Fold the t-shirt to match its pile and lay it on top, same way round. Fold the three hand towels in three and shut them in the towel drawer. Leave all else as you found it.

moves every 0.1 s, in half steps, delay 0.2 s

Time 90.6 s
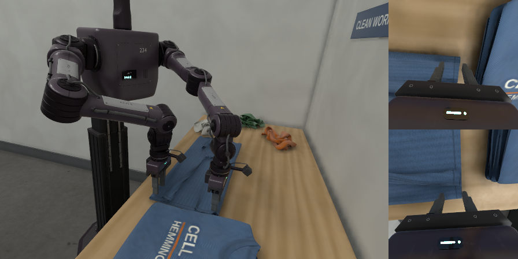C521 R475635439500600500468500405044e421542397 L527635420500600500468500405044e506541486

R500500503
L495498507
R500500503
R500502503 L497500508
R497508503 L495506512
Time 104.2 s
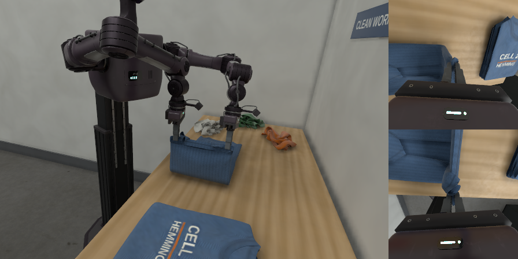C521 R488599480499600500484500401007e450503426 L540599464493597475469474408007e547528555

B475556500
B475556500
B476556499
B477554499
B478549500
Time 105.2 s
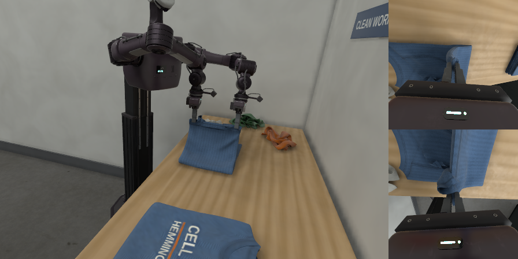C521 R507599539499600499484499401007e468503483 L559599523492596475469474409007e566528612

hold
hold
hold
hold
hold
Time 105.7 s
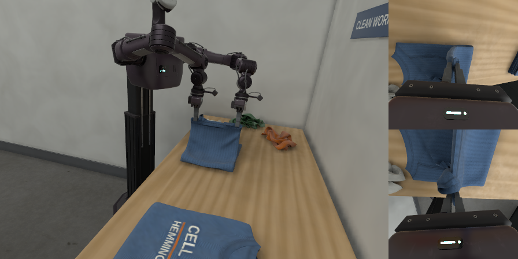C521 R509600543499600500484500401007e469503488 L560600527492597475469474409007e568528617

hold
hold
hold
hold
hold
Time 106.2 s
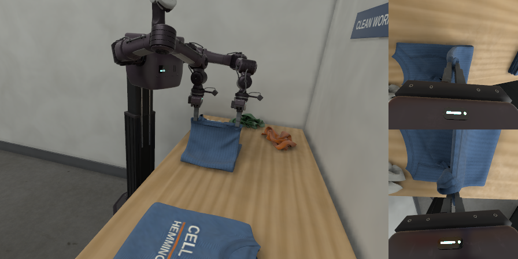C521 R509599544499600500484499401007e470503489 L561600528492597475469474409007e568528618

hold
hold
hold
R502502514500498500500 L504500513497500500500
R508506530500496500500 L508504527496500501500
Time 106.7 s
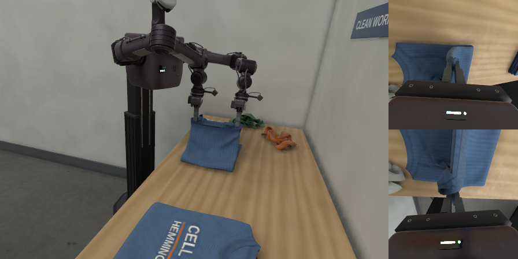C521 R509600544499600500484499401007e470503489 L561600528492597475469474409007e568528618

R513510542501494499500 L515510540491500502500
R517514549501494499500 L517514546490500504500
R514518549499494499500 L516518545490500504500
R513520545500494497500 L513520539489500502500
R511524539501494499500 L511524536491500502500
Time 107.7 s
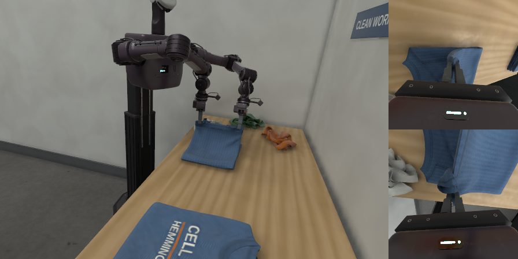C521 R516611564500600500493500400007e483510504 L568611547488591461470459414007e565533644

R504544523501498499500e513542521 L506546524491500502500
R503544521501496499500e509556516 L505544520493500501500
R503546519e505560514 L505546517493500501500
R503546516e505562517 L503546516493500501500
R502544514e499556511 L503544516493500501500
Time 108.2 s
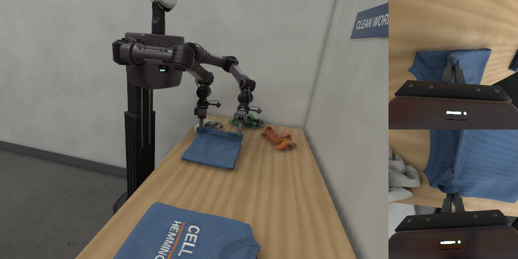C521 R518624571500600500495500400007e488520511 L570623554486588455471452417007e562535652

R502540514e498552513 L502540514493498501500
R501532510e497544511 L501532510
R498522504e498532510 L500522506497500500500
R499512501 L499512501
hold
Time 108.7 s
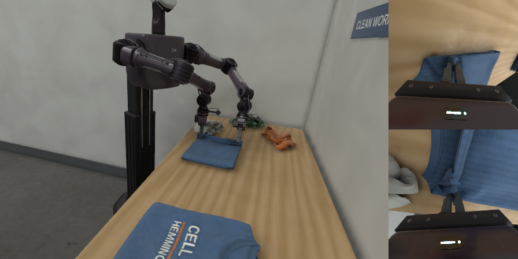C521 R520635574500600500495500400007e488535515 L571634557485585450472448419007e560539654

hold
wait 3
L496496498
hold
hold
hold
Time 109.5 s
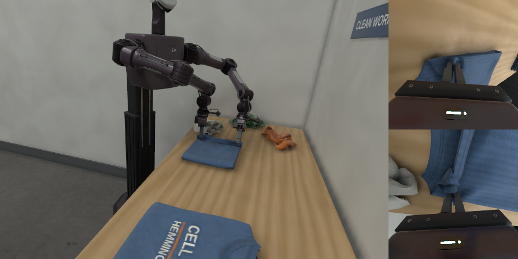C521 R520636574500600500495500400007e487537515 L571635557485585450472447420007e560539654

R497498500500500500529 L499498501500500500529
hold
L499498499
hold
hold
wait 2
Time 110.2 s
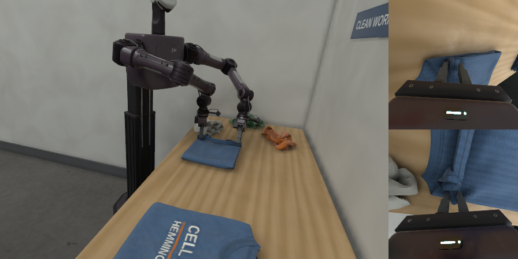C521 R520636574500600500495500400025e487537515 L572635557485585450472447420033e560539654

hold
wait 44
R497490503500500500518 L502488514499500501518
R497476505 L504476526500500500500
R496456501 L500456518506500497500
R495440494 L497440503510500496500
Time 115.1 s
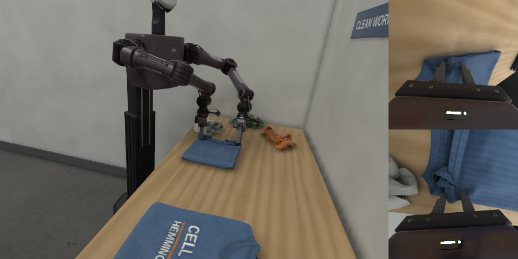C521 R520635574500600500495500400036e487537515 L572635558484585449472447420036e560539655

R492440483 L493438490513500496500
R489450475 L491448481513500496500
R486466469500502500500e493466474 L487466474513500496500e518492463
R485482465500504500500e493462477 L485482468513500496500
R484492458500506500500e486476469 L483490457513500496500
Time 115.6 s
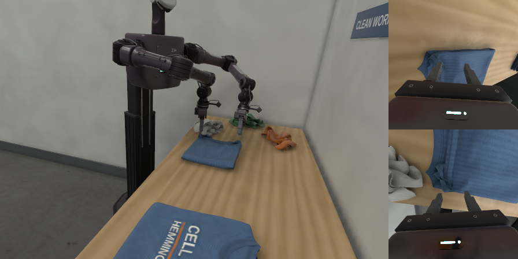C521 R519621572500600500495500400054e486530510 L572621559487589457471455416054e560534656

R480494451500506500500e478488461 L478492445513500496500
R479494444500506500500e473492455 L475492436512500495500
R478496439500506500500e469494453 L474494432512500495500
R477496438500506500500e466492453 L474494432513500496500
R477494438500504500500 L474492432512500495500
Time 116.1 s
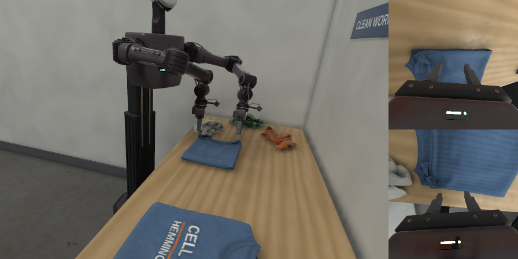C521 R515618559500600500490500401054e481524499 L567618545490594468470466411054e566535639

R478496439500504500500 L472498436512500495500
R479498444500506500500 L477498438512500495500
R480504445500508500500 L478502442513500496500
R480508448500510500500 L478506445513500496500
R480514448500510500500 L479512446512500495500
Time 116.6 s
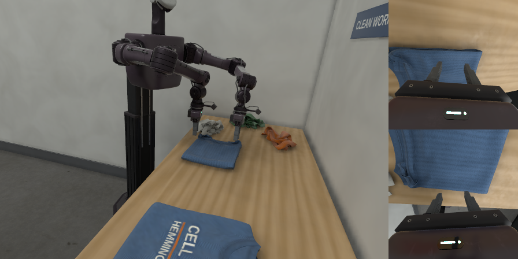C521 R509617542500600500485500401054e470522486 L561617527494598479469478408054e566536613

R480520448500510500500 L477518448510500496500
R482526449499510501500 L479524449510500496500
R482528449499510501500 L479528449512500495500
R483530454500510500500 L481530452512500495500
R484530458499510499500 L484528458510500496500
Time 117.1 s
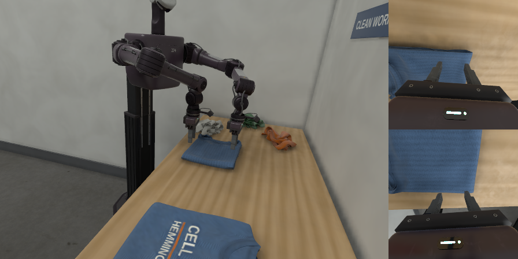C521 R505622527500600500476500403054e460524478 L556622512497600491468490406054e558536590

R489524467499508499500 L485522468506500497500
R493516477500504500500 L490516480504500499500
R495508488500502500500 L496508493
hold
L498498504499500499500
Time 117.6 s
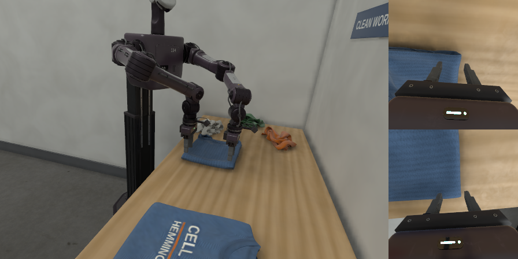C521 R501630516500600500468500405054e452527474 L552629500499600500468499405054e542538570

hold
hold
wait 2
R500498503 L500498506
R501498504 L500498508
hold
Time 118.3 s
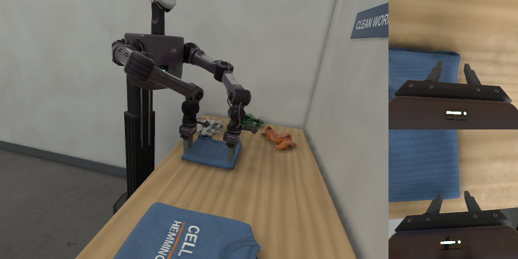C521 R501630516500600500468500405054e451527473 L552630500500600500468500405054e541538570

hold
hold
R500506500 L498506504
R501516501500498500500 L498516504
R503524500 L498524504500498500500
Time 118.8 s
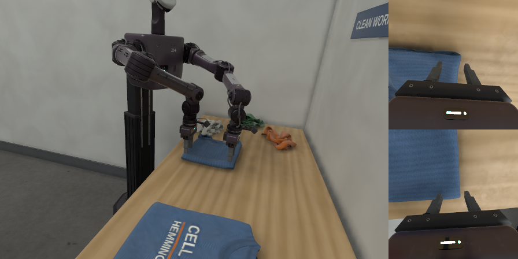C521 R501630516500600500468500405054e452527474 L552630500500600499468499405054e542538570

R504526499500498500500 L498526504500496500500
R504526499500496500500 L497526505
R501526499 L498524504501498499500
R501520499 L498520504500498500500
R501514501499498499500 L497512505500498500500
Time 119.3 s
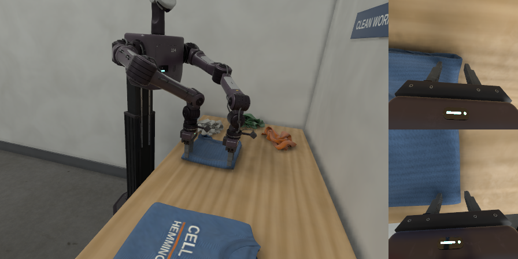C521 R502636516500600500470500405054e453531475 L552636500500600500470500405054e539542569

L498504507
L497500505
hold
hold
hold
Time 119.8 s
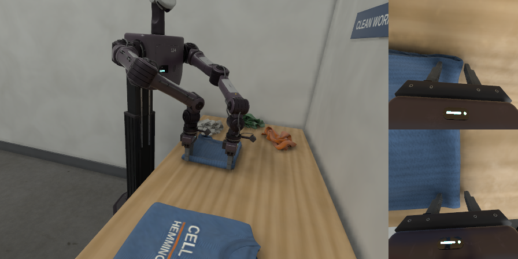C521 R503640515500600500471500404054e454533475 L552640500500600501471501404054e535543567

hold
hold
L498498507
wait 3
R499500501 L497498505
R499502501 L497500505
L497502505
R500502503 L497504505
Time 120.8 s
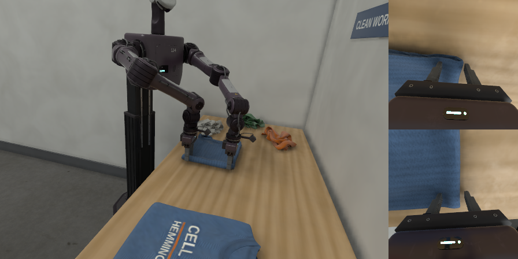C521 R503640515500600500471500404054e453533475 L552640500500600501471501404054e536543567

R500502503 L498504507
L500502506
R499502501 L498502504
hold
R499502501 L497502505
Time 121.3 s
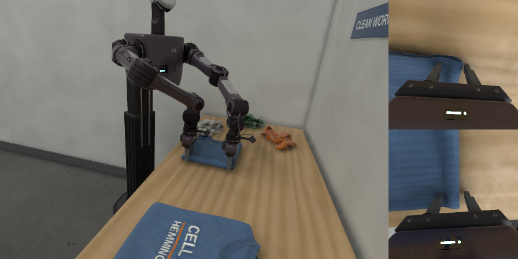C521 R503641515500600500471500404054e454533475 L552641500500600501471501404054e535544567

R500502503
L498502507
R501502501
hold
R499502501
hold
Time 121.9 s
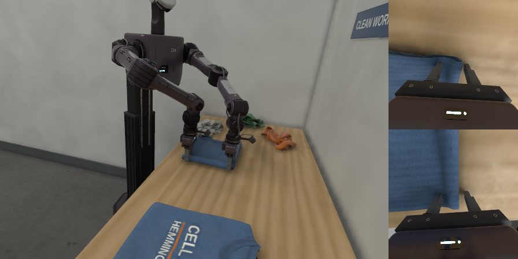C521 R503641515500600500471500404054e454533475 L552642500500600501471501404054e534544566

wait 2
R500502503499500501497 L497502505499500501497
R500502503499500501496
hold
R499502501500500500500
L498502504500498500497
R499502499500500500497
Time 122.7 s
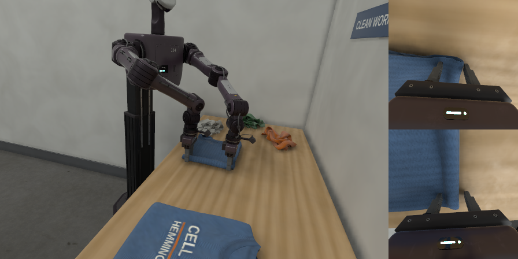C521 R503641515500600500471500404053e454533476 L552642501500600501471501404051e534544566

L496502504497500500497
R499502499499500501497
L498502504499500501497
R499500501497500500497
L497502503500500500497
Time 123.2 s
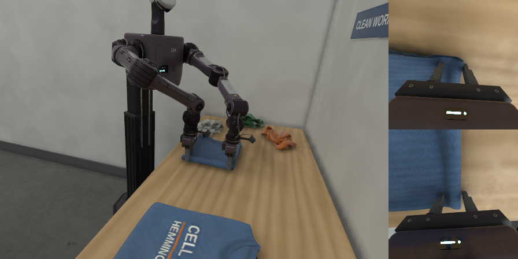C521 R503641515500600501471501404045e454534475 L552642501500600500471501404043e535544567

R499502499500500500497
L497504503497500500497
R500502500499500501497 L497504503
R499502501 L497502503499500501497
R499504501499500499497
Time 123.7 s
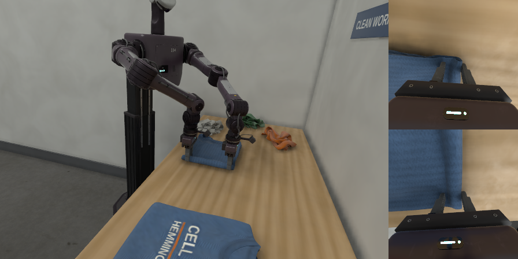C521 R503641515500600501471501404036e453533475 L552642501501600501471501404038e534544566

L497504503499500501497
R499504499499502501497
R499506499 L497504503499500501497
R497506500500500500497
L497504503499500499497
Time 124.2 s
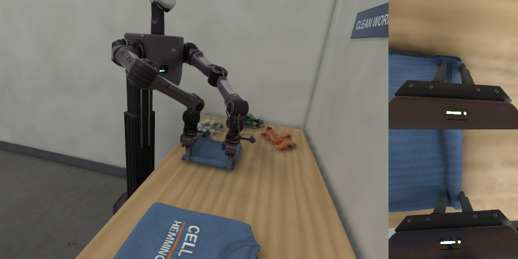C521 R503641515500600500471500404031e454534476 L552642501500600501471501404031e534544566

R499506499499500501497
L497504503499500501497
R497504500499500501497
L497504503499500501497
R497506497500500500497
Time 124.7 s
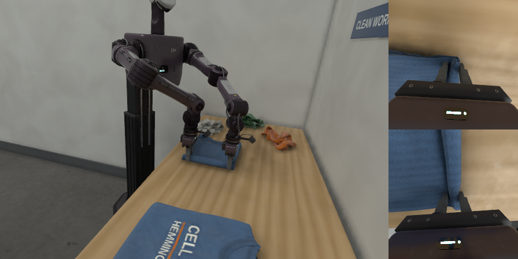C521 R503642516500600500471500404025e454534476 L552642501500600501471501404027e534545566

L497502503500500500497
R496504498497500500497
L496504501499500501497
R497506500499500501497 L497502503
hold
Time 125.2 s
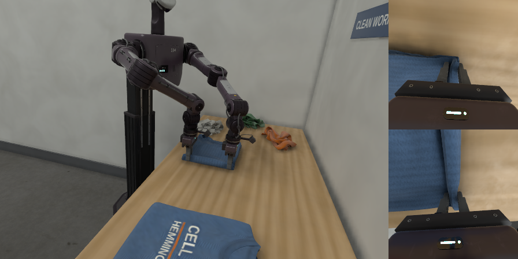C521 R503641516501600500471500404020e454534475 L552642501500600501471501404021e533544566

R497506500499500501497 L497504503
L497504503499500499497
L497504503499500499508
L497504503499500501508
hold
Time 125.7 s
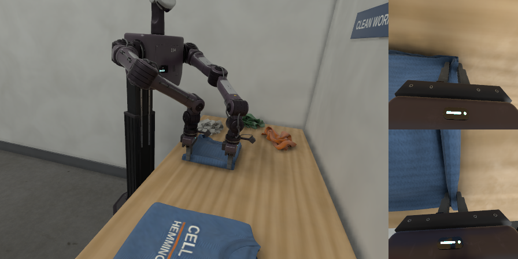C521 R503642516500600500471500404016e454534476 L552642501501600501471501404019e534544566

hold
L497502503499500501508
L497504503499500501508
hold
hold
hold
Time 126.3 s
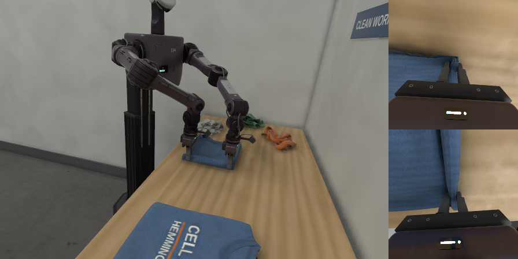C521 R503642516500600500471500404016e454534476 L552642501500600500471500404019e534545566

L497502503
hold
L498504504
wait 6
R496504498500500500493 L497504503500500500492
hold
R497506500499500501493
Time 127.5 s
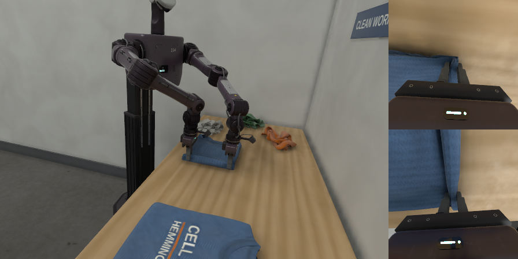C521 R503642516500600500471500404016e454534476 L552642501500600500471500404018e534544566

hold
hold
R499504501500500500495 L498504507500500500495
hold
L500504508500500500496
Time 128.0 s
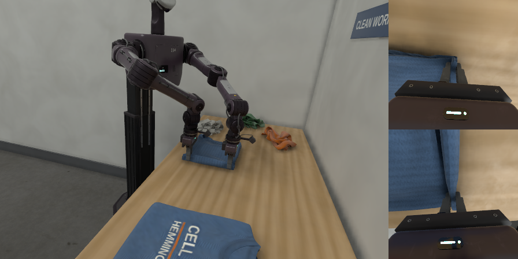C521 R503642515500600500471500404011e454534476 L552642500500600501471501404013e533544566

hold
R497506503500500500497
hold
R498504504500500500497 L498504507500500500496
hold
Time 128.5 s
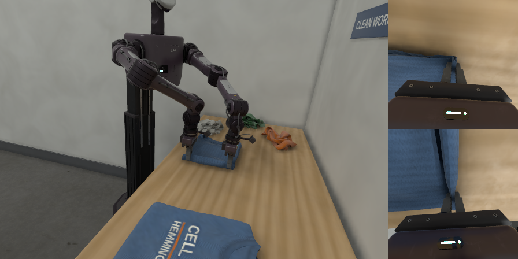C521 R503642515500600500471500404008e454534476 L552641500500600500471501404010e534544566

L500506508
L500504508
R498496504e503494503 L500496508e496494498
R498482504e503480503 L500482508e495482497
R500466503500500500497e501468501 L500468508500500500497e493470498
R500454503e501460501 L498456507500500500497e497460500
R497454503e500460500 L497452505e500460500
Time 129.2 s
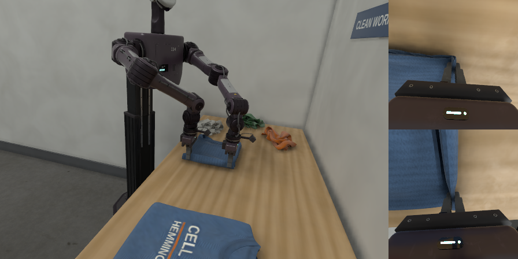C521 R503640515500600500471500404007e454532476 L552639500500600501471501404008e534542566

R497462503e501466501 L497458505e496466498
R499466501e501470501 L497464505e492470497
R500466500e501470501 L498466504e490468495
R499470501e503472503 L500470506e490470495
R500472503e503474503 L497470505e490472495
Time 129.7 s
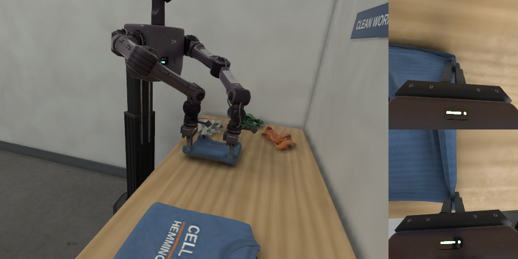C521 R503629515500600500471500404007e453521475 L552629501500600501471501404007e536532567

R500468503e503472503 L498466507e492472497
R500468503e503470503 L498468507e489472494
R499468501e503470503 L497468505e489470494
R497472503e501474501 L497470505e489472494
R499470501e501474501 L500468506e490472495
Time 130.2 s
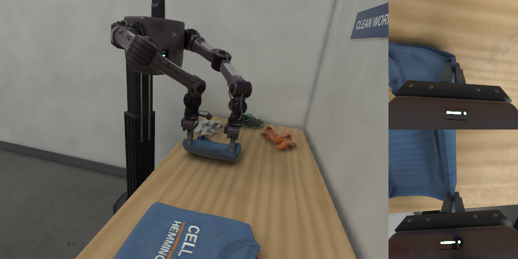C521 R503620515500600500471500404007e453513475 L552620501500600501471501404007e536524567

R500470503e503472503 L497468505e490472495
R500470503e503472503 L497468505e490472495
R499470501e503472503 L498468507e490472495
R499470501e501472501 L498468507e490472495
R498470504e503472503 L497470505e486470494
